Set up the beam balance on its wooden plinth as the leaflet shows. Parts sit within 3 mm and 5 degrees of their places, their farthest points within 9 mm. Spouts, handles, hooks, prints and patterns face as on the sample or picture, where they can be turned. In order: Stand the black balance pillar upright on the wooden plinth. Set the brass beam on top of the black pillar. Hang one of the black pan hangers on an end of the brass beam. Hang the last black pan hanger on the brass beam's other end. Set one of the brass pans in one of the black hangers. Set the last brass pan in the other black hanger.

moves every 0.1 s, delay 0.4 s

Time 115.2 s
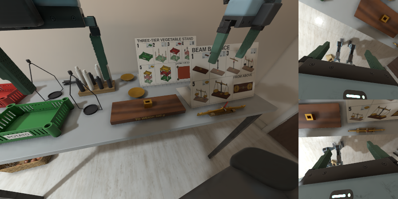C541 R562529327500600500592500539110e617491277 L466526290501600501592499539110e409497244

hold
R500498500 L500498500e500502503
R500493500e500493498 L500493499e500504507
R500486499e500486497 L501486499e501502509
R500481499e499480497 L501481499e502497509
R500476500501500500500e498477496 L500476500501500500500e504492507
R500474500e497477496 L500473500e505490506
R500476500e498478497 L500476500e505487503
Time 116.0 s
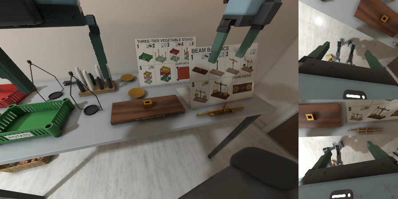C541 R562528327500600500592500539110e616492277 L466525290501600501592499539110e409500246

R500478500e499479498 L500479500e503483500
R500480500e499479498 L500480500e503481498
R500481500e499479498 L500481500e502480498
R500479500e499478498 L500479500e503479497
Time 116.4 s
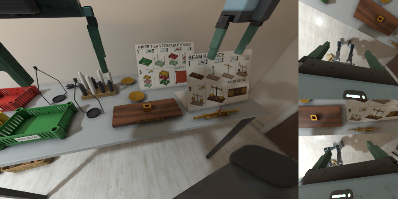C541 R561526329500600501592500538110e615491277 L465523292501600502592499539110e410506251

R500478500e499478497 L500478500e503478497
R500479499e499478497 L500479500e503479497
R500481500e499479498 L500481500e502480497
R500481500e499479498 L500481500e502480497
